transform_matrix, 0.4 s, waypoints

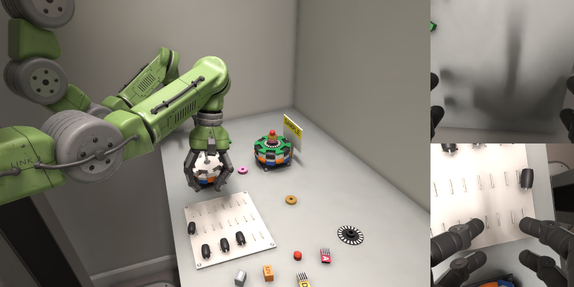R 359 -7 81, -20 -21 -96, -97 14 17, 33, tips 18 -25 147, 18 24 146, -18 25 147, -18 -25 147. L 335 391 40, 0 0 -100, -100 -5 0, 122, tips 18 69 147, 18 -69 147, -18 -68 147, -18 69 147. Base. Camera 293 -544 513, 15 85 -51, 97 -24 -10
right matrix: -0.101 -0.975 -0.199 0.359 -0.968 0.142 -0.208 -0.007 0.231 0.171 -0.958 0.081; gripper: 0.033; thumb: 0.018 -0.025 0.147; index: 0.018 0.024 0.146; middle: -0.018 0.025 0.147; ring: -0.018 -0.025 0.147
left matrix: 0.046 -0.999 0.002 0.335 -0.999 -0.046 -0.004 0.391 0.004 -0.002 -1.000 0.040; gripper: 0.122; thumb: 0.018 0.069 0.147; index: 0.018 -0.069 0.147; middle: -0.018 -0.068 0.147; ring: -0.018 0.069 0.147
base: 0.000 0.000 0.000

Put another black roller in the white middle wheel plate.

right matrix: -0.231 -0.971 -0.059 0.294 -0.942 0.238 -0.235 -0.088 0.243 0.001 -0.970 0.047; thumb: 0.018 -0.024 0.147; index: 0.018 0.024 0.147; ring: -0.018 -0.024 0.147
left matrix: 0.046 -0.999 0.003 0.335 -0.999 -0.046 -0.003 0.390 0.003 -0.002 -1.000 0.041; thumb: 0.018 0.068 0.147; index: 0.018 -0.068 0.147; middle: -0.018 -0.069 0.147
